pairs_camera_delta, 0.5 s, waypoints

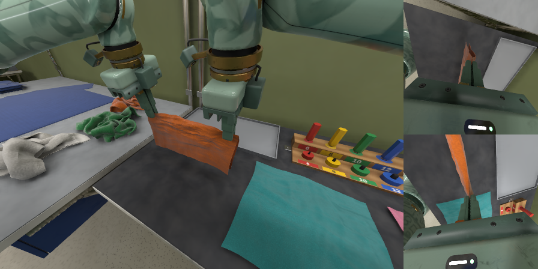R 56 -4 278, 10 70 71, 46 -67 59, 2. L -133 -60 357, 10 69 72, 45 -68 58, 2. Base. Head 20 36. Camera 317, 0 -81 -58

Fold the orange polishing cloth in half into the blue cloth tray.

R: position x=+0 y=-1 z=+0 rotation rx=+0.7 ry=+0.1 rz=-0.1 grip=-2 | L: position x=+0 y=-2 z=-1 rotation rx=+0.3 ry=+0.0 rz=+0.1 grip=-2 | base forward=+0 left=+0 turn_left=+0.0
